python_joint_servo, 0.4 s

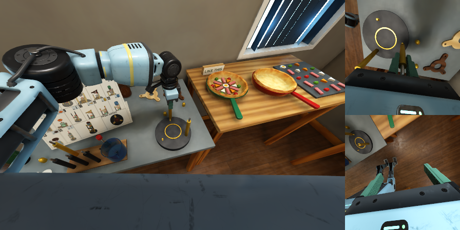R joints 19 123 35 108 -47 104 -145, 336 -369 1268, 0 0 -100, 0 -100 0, 110. L joints 116 9 -106 74 99 -77 168, 542 17 924, -1 0 -100, 97 25 -1, 17. Torso joints 448. Base. Head 1 54. Camera 163 1 1353, 59 1 -80, 1 -100 0
right.servo_j([0.331, 2.153, 0.609, 1.890, -0.823, 1.819, -2.525])
right.gripper.move(0.110)
left.servo_j([2.017, 0.148, -1.845, 1.286, 1.720, -1.340, 2.938])
left.gripper.move(0.017)
torso.move(0.448)
base.move(0.000, 0.000, 0.000)
head.move(0.009, 0.934)

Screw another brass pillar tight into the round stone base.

left.servo_j([2.004, 0.149, -1.849, 1.284, 1.710, -1.332, 2.935])
left.gripper.move(0.013)
